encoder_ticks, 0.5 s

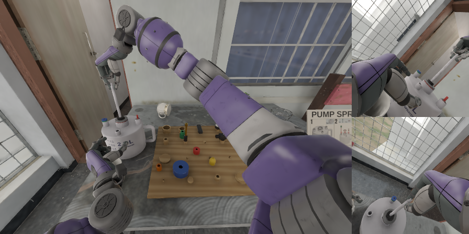R joints 134 39 -63 57 89 -85 -14, 669 -243 311, 0 4 -100, 83 56 2, 0, tips 15 35 124, 16 56 125, 6 44 67, -10 41 60. L joints 87 11 -83 106 -35 -75 158, 560 -159 148, 61 -78 -13, -79 -59 -19, 41, tips 15 -8 125, 15 -86 126, 6 -44 75, -10 -40 66. Torso joints 287. Base. Head -48 31. Camera 182 -67 443, 58 -64 -51, -74 -67 0
3574,2486,1336,2699,3063,1081,1891,0,15,35,124,16,56,125,6,44,67,-10,41,60,3036,2170,1104,3255,1654,1200,3842,41,15,-8,125,15,-86,126,6,-44,75,-10,-40,66,287,0,0,2048,1502,2397

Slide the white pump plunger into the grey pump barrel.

3499,2536,1318,2788,3068,1154,1910,0,15,40,123,16,53,124,6,44,67,-10,41,60,3036,2170,1104,3255,1653,1200,3843,41,15,-8,125,16,-85,125,6,-44,75,-10,-40,66,288,0,0,2048,1503,2397
